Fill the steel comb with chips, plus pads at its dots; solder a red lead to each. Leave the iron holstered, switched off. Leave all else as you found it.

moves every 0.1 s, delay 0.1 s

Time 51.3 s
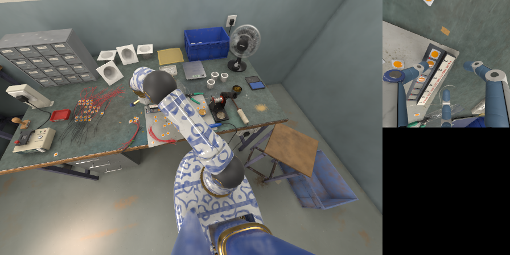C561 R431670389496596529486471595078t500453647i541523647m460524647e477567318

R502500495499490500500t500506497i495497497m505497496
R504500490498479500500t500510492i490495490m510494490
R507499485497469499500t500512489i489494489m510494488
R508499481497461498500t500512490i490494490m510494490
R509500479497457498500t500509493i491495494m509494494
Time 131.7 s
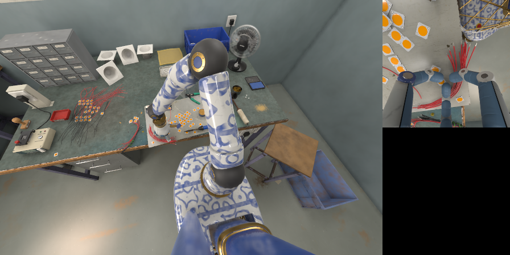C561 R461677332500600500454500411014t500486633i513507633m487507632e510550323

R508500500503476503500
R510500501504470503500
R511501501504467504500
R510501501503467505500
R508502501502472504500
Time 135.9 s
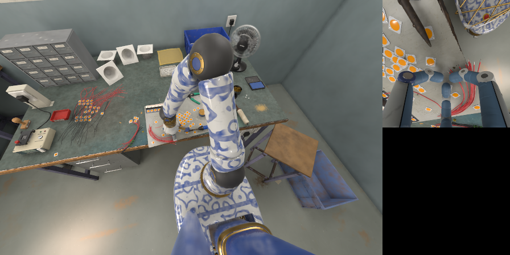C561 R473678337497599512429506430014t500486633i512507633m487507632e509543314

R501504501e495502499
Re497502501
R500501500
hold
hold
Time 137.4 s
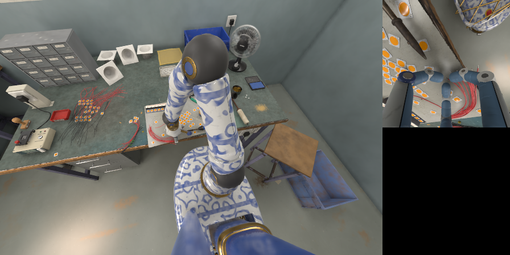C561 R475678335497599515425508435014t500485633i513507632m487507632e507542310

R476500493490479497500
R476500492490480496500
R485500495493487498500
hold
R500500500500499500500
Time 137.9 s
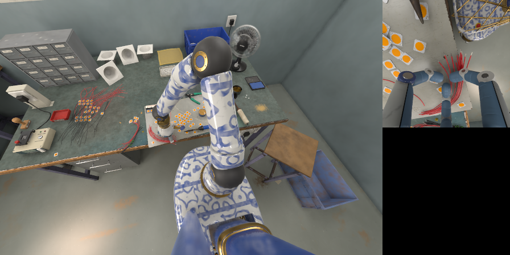C561 R466678332500600501447501415014t500485633i513507632m487507632e512549322

hold
hold
hold
hold
R505501503
R510502506
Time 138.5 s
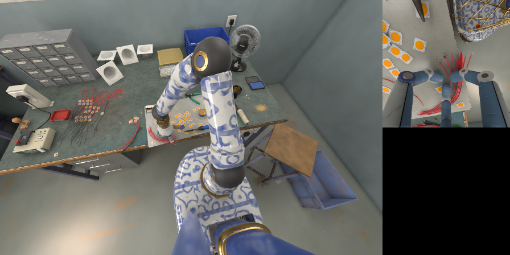C561 R466678332500600500448500414014t500485633i513507632m487507632e512549322

R509503505
R504504502
R501505500
R501505500
R501503500
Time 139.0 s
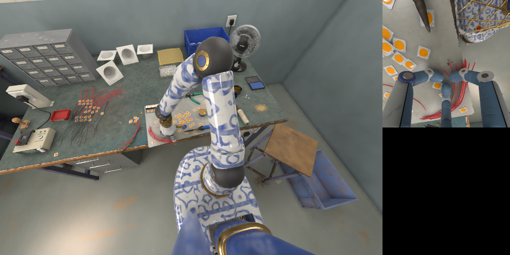C561 R469679333500600500448500414014t500485633i513507632m487507632e513550323

R500502500i500500501
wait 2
Rt500504501i497498501m504498501
hold
Rt500504500m504498500
Rt500504500i496498501m504498500
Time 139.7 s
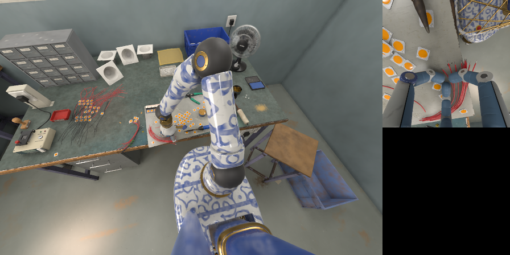C561 R469680334500600500448500414008t500489632i511507632m489506633e512550324

Rt500504500m504498500
Rt500504501i496498501m504498501
Rt500504500i496498500m504498500
Rt500505500i496497500m504497500
Rt500506499i496497500m505497499
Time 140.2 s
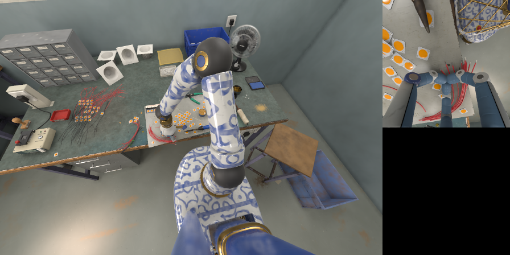C561 R469680334500600500448500414000t500493633i507505633m493505633e512550324

Rt500504499i500499499m503498499
Rt500503497i496497497m504497496
Rt500505496i494496496m507495495
R500501500
R500497500
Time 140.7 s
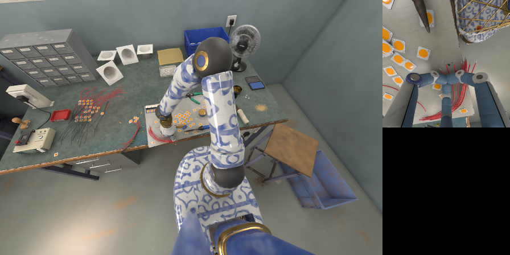C561 R469680334500600500448500414000t500495633i507504633m494504633e513550323

R499492502i494496496
R498487504
R498488504
hold
R500498501
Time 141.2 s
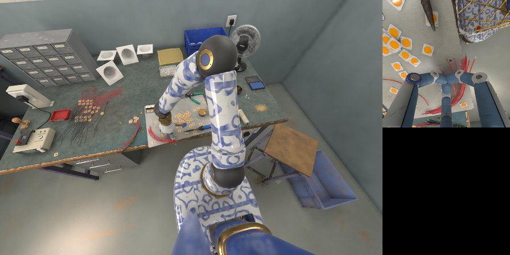C561 R468676335500600500448500414000t500495634i507504633m494504634e515548322

hold
hold
R500490500500490500500
R500480501500479500500
R500470504500468500500
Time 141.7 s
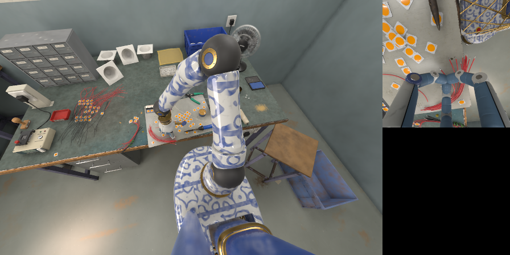C561 R468673335500600500456500410000t500495634i507504633m494504634e517547321

R499464507500461500500
R497464511500457500500
R495467517500457500500
R489472528500461500500
R484476539500466500500
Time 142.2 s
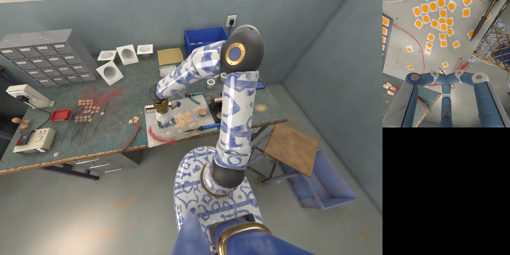C561 R466656341500600500525500403000t500495634i507504633m494504634e528545320

R481481546499473500500
R481486548500480500500
R486499546500487500500
R492513542501493500500
R498531534
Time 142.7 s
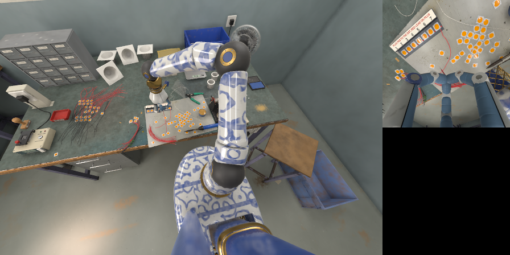C561 R458649364500600499560499420000t500495634i507504633m494504634e528556333

R502544525
R504551521
R505550520
R504542517
R503532512
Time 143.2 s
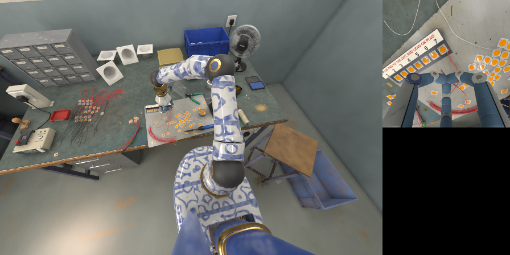C561 R460672376500600499561499421000t500495634i507504633m494504634e524571343

R501518506
R500507502
hold
hold
hold
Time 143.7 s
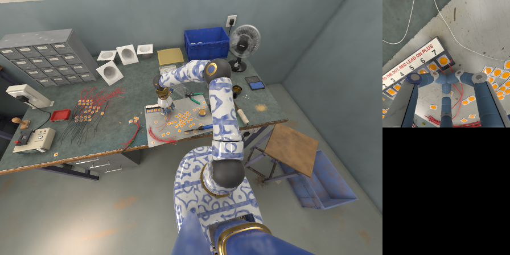C561 R460678379500600500560500420000t500495634i507504633m494504634e523577345

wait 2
R499500499e502504502
R498501499e501504502
R498502499
R499503500
R500503500
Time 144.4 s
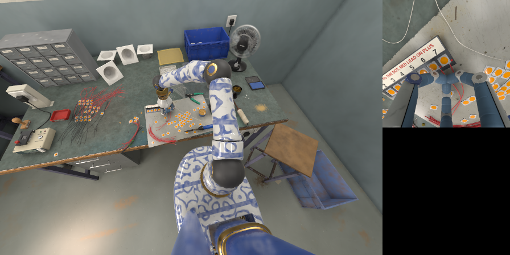C561 R460679379500600500560500420000t500495634i507504633m494504634e523578346

R500502500
R500501499500499500500
hold
R500500500
hold
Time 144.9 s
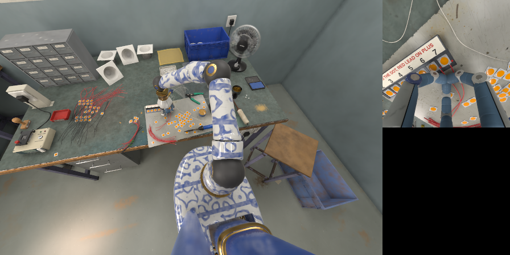C561 R460680379500600500561500421000t500495634i507504633m494504634e523578346

Rm506496495
Rt500502497i497498497m503498496
Rt500495498i502501498m497501497
Rt500491499i506503499m494503498
Rt500491500i506504500m494504499
hold
Rt500498500m498501501
hold
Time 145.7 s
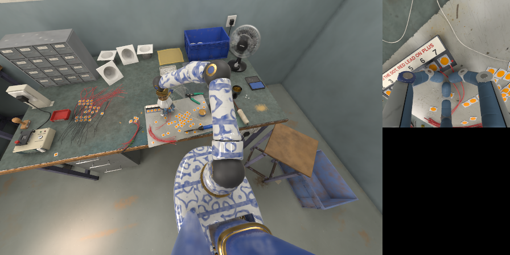C561 R460680379500600500561500421013t500485633i512507632m488507632e523578346

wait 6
R500495500
R500490499
R501483491
R503480481500501500500
R506484465500507500500
